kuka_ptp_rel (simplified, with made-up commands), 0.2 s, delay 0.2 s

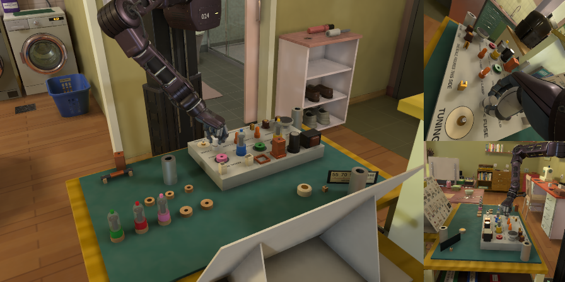R joints 85 69 -147 113 154 19 -76, 351 -264 87, 0 1 -100, 85 52 1, 16, tips 13 24 105, 20 52 105, 5 53 105, -8 36 48, -18 35 44. Torso joints 808. Base. Camera 999 -1020 640, -58 66 -49, 76 64 -4

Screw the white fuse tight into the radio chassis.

PTP_REL {A1 -0.12, A2 0.05, A3 0.10, A4 0.25, A5 0.46, A6 0.69, A7 0.67}
GRIP(0.8)
SET_thumb({thumb_x 0.1, thumb_y -4.1, thumb_z 1.3})
SET_index({index_x 0.4, index_y 1.0, index_z 0.6})
SET_middle({middle_x 0.1, middle_y 1.4, middle_z 0.2})
SET_little({little_x -0.3, little_y -0.5, little_z 1.7})
